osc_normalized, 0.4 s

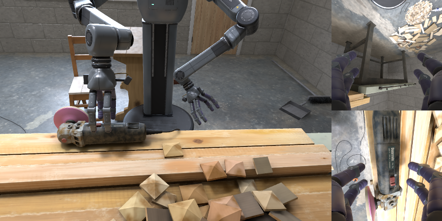R 880 -242 942, 31 -2 -95, 95 0 31, 99, tips 22 -59 176, 22 59 176, -22 59 176, -22 -59 176. L 484 247 677, 47 57 -67, -77 63 0, 140, tips 23 80 176, 22 -80 176, -22 -79 176, -22 80 176. Camera 1504 -103 1420, -82 9 -57, 8 100 4

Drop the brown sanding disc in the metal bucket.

[-0.235, 0.004, 0.209, 0.008, -0.306, 0.008, -0.31, 0.000, 0.000, 0.000, 0.000, 0.000, 0.000, 0.000, 0.000, 0.000, 0.000, 0.000, 0.000, 0.000, 0.000, 0.000, 0.000, 0.000, 0.000, -0.84, 0.000, 0.000, 0.000, 0.000, 0.000, 0.000, 0.000, 0.000, 0.000, 0.000, 0.000, 0.000]
